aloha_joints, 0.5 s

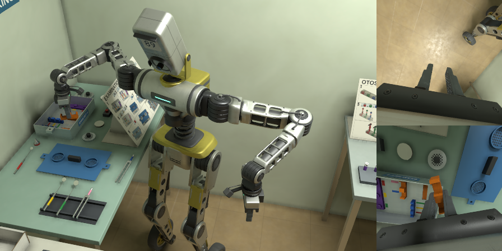R joints 94 128 -99 118 -94 87 38, 157 -535 969, -1 2 -100, 75 67 0, 17. L joints 93 110 -105 124 -98 81 -44, 248 458 948, 1 0 -100, -85 -52 -1, 29. Torso joints 461. Base. Camera 1185 808 2105, -67 -43 -61, -53 85 -1
[1.624, 1.919, -1.826, 2.157, -1.707, 1.406, -0.767, 0.27, 1.642, 2.243, -1.730, 2.052, -1.641, 1.515, 0.656, 0.16, 0.461, 0.000, 0.000, 0.000]

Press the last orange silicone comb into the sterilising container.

[1.623, 1.919, -1.830, 2.156, -1.709, 1.402, -0.767, 0.27, 1.645, 2.168, -1.957, 1.784, -1.780, 1.322, 0.892, 0.00, 0.463, 0.000, 0.000, 0.000]
